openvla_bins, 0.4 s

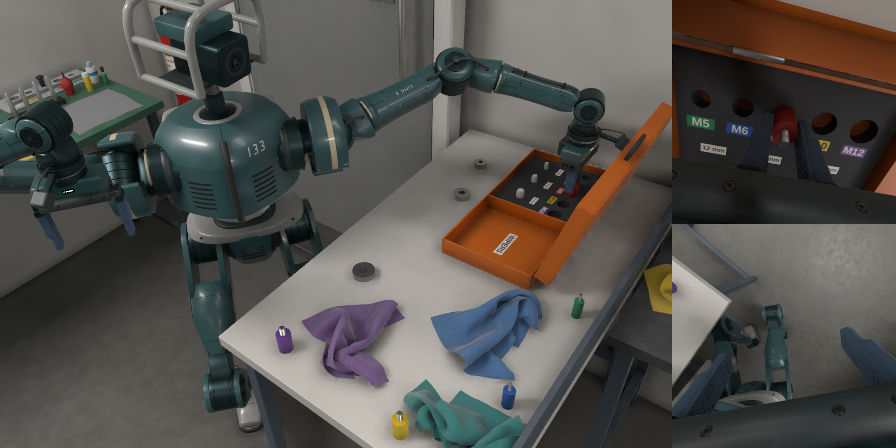R -415 18 986, 9 78 62, -97 21 -11, 110. L 564 -93 1370, 8 78 62, -65 52 -55, 23. Base. Camera 879, -9 -78 -62

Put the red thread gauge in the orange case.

128 128 128 128 128 128 255 129 134 133 128 128 128 28 128 128 128
